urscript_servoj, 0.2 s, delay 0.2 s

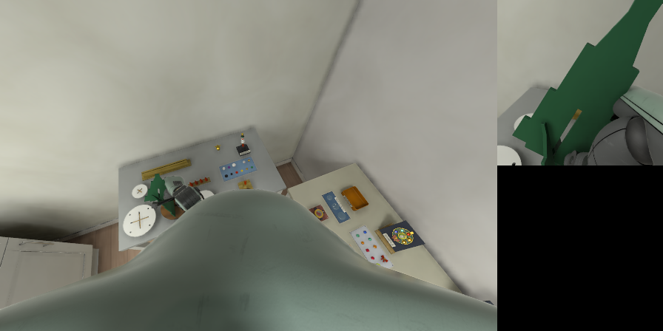R joints -46 -11 122 5 -63 39, 362 383 980, -14 52 -84, 95 30 2, 0, tips 24 49 148, 30 66 150, 9 67 149, -13 51 67. Torso joints 765. Base. Camera 95 -1 1728, 49 0 -87, -1 -100 0
servoj([-0.8036, -0.1854, 2.1222, 0.0957, -1.0913, 0.6789])
rq_move(255)
set_thumb([0.024, 0.049, 0.148])
set_index([0.030, 0.066, 0.150])
set_middle([0.009, 0.067, 0.149])
set_ring([-0.013, 0.051, 0.067])
set_torso([0.765])
set_base([0.000, 0.000, 0.0000])

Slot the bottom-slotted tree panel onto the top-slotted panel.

servoj([-0.9149, -0.1380, 2.1128, -0.1223, -1.2178, 0.7340])
set_thumb([0.023, 0.077, 0.136])
set_index([0.027, 0.051, 0.144])
set_middle([0.007, 0.054, 0.143])
set_base([0.000, 0.000, 0.0002])
